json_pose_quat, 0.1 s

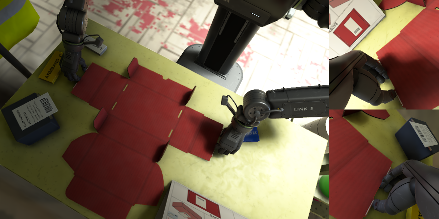R 577 -385 14, -13 -1 -99, 99 8 -13, 23, tips 13 22 104, 17 56 105, 3 57 105, -10 57 102, -23 60 92. L 530 169 14, -12 -1 -99, -99 -8 12, 21, tips 13 -22 104, 17 -56 105, 3 -56 105, -10 -57 102, -23 -58 92. Base. Camera 786 29 730, -33 -11 -94, -51 86 8
{"right": {"position": [0.577, -0.385, 0.014], "rotation": [0.043, -0.675, -0.735, 0.046], "gripper": 0.023, "thumb": [0.013, 0.022, 0.104], "index": [0.017, 0.056, 0.105], "middle": [0.003, 0.057, 0.105], "ring": [-0.010, 0.057, 0.102], "little": [-0.023, 0.060, 0.092]}, "left": {"position": [0.530, 0.169, 0.014], "rotation": [0.045, 0.735, -0.675, -0.042], "gripper": 0.021, "thumb": [0.013, -0.022, 0.104], "index": [0.017, -0.056, 0.105], "middle": [0.003, -0.056, 0.105], "ring": [-0.010, -0.057, 0.102], "little": [-0.023, -0.058, 0.092]}, "base": [0.000, 0.000, 0.000]}

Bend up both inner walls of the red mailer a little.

{"right": {"position": [0.577, -0.380, 0.025], "gripper": 0.000, "thumb": [0.015, 0.045, 0.096], "index": [0.017, 0.045, 0.102], "middle": [0.003, 0.052, 0.103], "ring": [-0.010, 0.056, 0.102], "little": [-0.023, 0.058, 0.092]}, "left": {"position": [0.530, 0.164, 0.025], "rotation": [0.045, 0.735, -0.675, -0.041], "gripper": 0.000, "thumb": [0.015, -0.047, 0.095], "index": [0.017, -0.042, 0.101], "middle": [0.003, -0.050, 0.103], "ring": [-0.010, -0.056, 0.102]}}
